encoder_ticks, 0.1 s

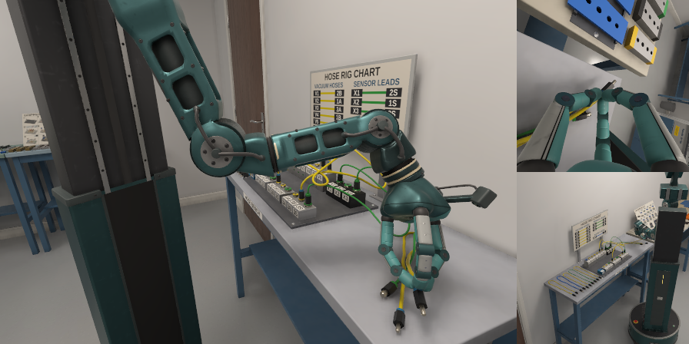R joints -41 13 87 -23 -71 157, 466 170 945, 26 -56 -79, -62 -72 31, 1, tips 0 -11 152, 6 4 149, -8 4 150. Torso joints 829. Base. Camera 510 -223 1230, -63 71 -30, 76 65 -6
1578,2196,3035,1788,1245,3831,1,0,-11,152,6,4,149,-8,4,150,829,0,0,2048

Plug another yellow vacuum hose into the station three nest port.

1577,2197,3032,1786,1247,3833,0,0,-5,149,4,2,148,-3,2,148,829,0,0,2048
